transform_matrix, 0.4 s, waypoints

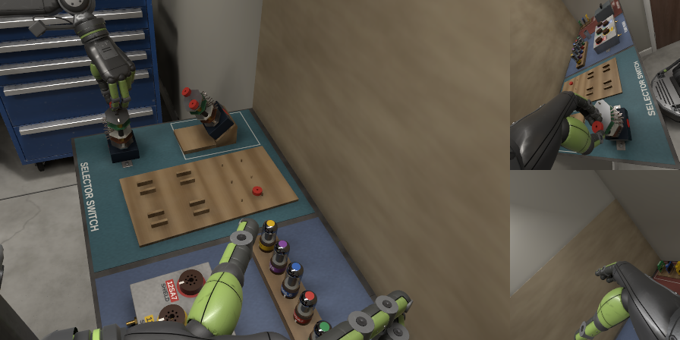R 447 -292 437, 82 55 -14, 57 -82 6, 96, tips 15 -12 123, 21 106 124, 4 106 125, -13 107 122, -28 104 102. L 362 413 124, 0 1 -100, -43 90 1, 14, tips 16 -33 124, 24 -61 124, 7 -63 125, -10 -42 56, -22 -42 51. Base. Camera 328 -418 684, 32 65 -69, 92 -37 9
right matrix: 0.081 0.565 0.821 0.447 0.124 -0.823 0.554 -0.292 0.989 0.057 -0.136 0.437; gripper: 0.096; thumb: 0.015 -0.012 0.123; index: 0.021 0.106 0.124; middle: 0.004 0.106 0.125; ring: -0.013 0.107 0.122; little: -0.028 0.104 0.102
left matrix: -0.905 -0.426 0.000 0.362 -0.425 0.905 0.013 0.413 -0.005 0.012 -1.000 0.124; gripper: 0.014; thumb: 0.016 -0.033 0.124; index: 0.024 -0.061 0.124; middle: 0.007 -0.063 0.125; ring: -0.010 -0.042 0.056; little: -0.022 -0.042 0.051
base: 0.000 0.000 0.000

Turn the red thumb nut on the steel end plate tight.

right matrix: 0.081 0.565 0.821 0.449 0.123 -0.823 0.554 -0.292 0.989 0.056 -0.136 0.436
left matrix: -0.925 0.381 -0.002 0.364 0.381 0.925 0.006 0.413 0.005 0.005 -1.000 0.124; gripper: 0.000; thumb: 0.015 -0.047 0.119; index: 0.023 -0.056 0.123; middle: 0.006 -0.054 0.121; ring: -0.010 -0.043 0.056; little: -0.021 -0.041 0.051
